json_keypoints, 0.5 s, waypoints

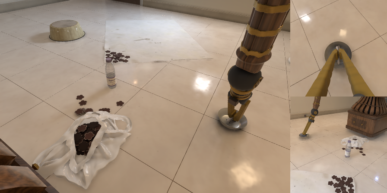R 969 -382 57, 43 -17 -89, -37 -93 0, 1. Camera 277 -280 632, 65 38 -66, 53 -85 2
{"arm": {"points": [917.5, -361.4, 163.8, 973.1, -371.9, 57.5, 965.4, -391.5, 57.5]}}

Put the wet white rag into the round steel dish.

{"arm": {"points": [917.4, -363.0, 157.5, 973.4, -374.3, 51.5, 966.1, -393.0, 51.5]}}
